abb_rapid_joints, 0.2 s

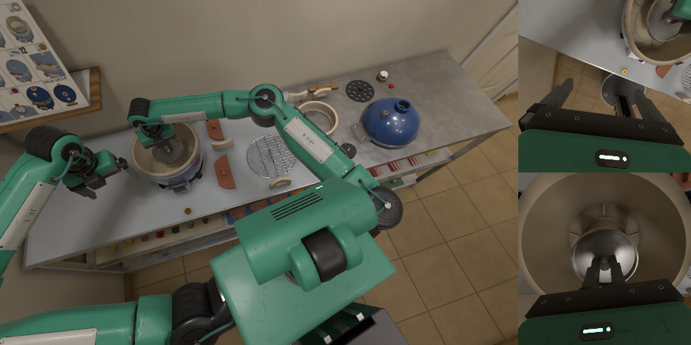R joints 100 -11 -101 54 -75 85 -114, 636 175 150, 0 0 -100, -4 -100 0, 19. L joints 135 61 -113 113 -64 98 -130, 478 326 317, 0 0 -100, 0 -100 0, 110. Torso joints 577. Base. Camera 63 87 940, 37 -19 -91, -48 -87 -1
T_ROB_R: MoveAbsJ [99.5,-11.4,-101.1,54.3,-74.9,84.9,-113.8], vmax, fine, tool0;
T_ROB_R: g_MoveTo 18.6;
T_ROB_L: MoveAbsJ [135.0,61.0,-112.9,113.5,-64.3,97.7,-130.1], vmax, fine, tool0;
T_ROB_L: g_MoveTo 110.0;
Set_torso [577.2];
Set_base [0.0,0.0,0.0];

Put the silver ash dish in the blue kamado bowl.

T_ROB_R: MoveAbsJ [98.7,-11.6,-101.5,54.2,-75.3,84.2,-113.8], vmax, fine, tool0;
T_ROB_R: g_MoveTo 0.0;
Set_base [0.1,0.1,0.0];
